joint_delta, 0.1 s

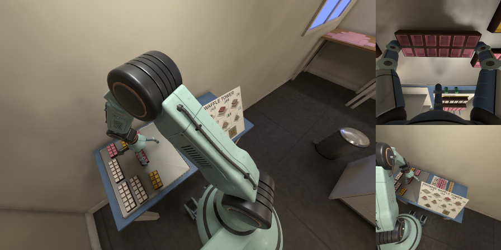R joints -25 36 104 -21 40 72, 429 168 38, 0 -19 -98, 87 -49 9, 142, tips 0 -84 146, 70 41 146, -64 37 148. Torso joints 278. Base. Camera 32 166 700, 48 -36 -80, -60 -80 0

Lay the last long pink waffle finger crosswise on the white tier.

R514454506514534467498t500503501i498497501m500500500 B500500500
